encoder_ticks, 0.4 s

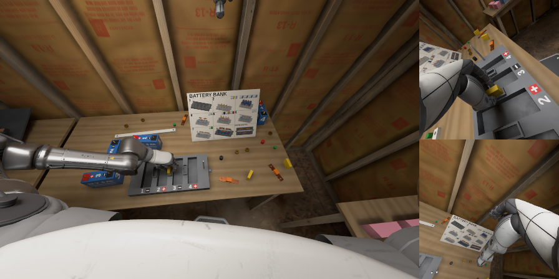R joints 117 42 -65 86 -95 98 -111, 561 30 676, 0 0 -100, 100 0 0, 104, tips 9 -10 133, 25 112 135, 7 113 135, -11 113 131. L joints 37 74 -89 125 47 -20 -4, 398 245 67, 1 0 -100, -24 97 0, 20, tips 15 -31 134, 26 -67 136, 7 -68 135, -11 -46 61. Torso joints 921. Base. Head 5 55. Camera 127 9 759, 57 5 -82, 9 -100 0
3381,2526,1308,3023,970,3159,784,104,9,-10,133,25,112,135,7,113,135,-11,113,131,2467,2888,1040,3476,2583,1819,2002,20,15,-31,134,26,-67,136,7,-68,135,-11,-46,61,921,0,0,2048,2109,2675

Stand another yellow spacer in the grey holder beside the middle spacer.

3381,2526,1309,3024,970,3159,784,104,9,-10,133,25,112,135,7,113,135,-11,113,131,2504,2933,1041,3535,2611,1799,2010,25,15,-30,134,26,-72,135,7,-72,135,-11,-44,70,922,0,0,2048,2110,2675
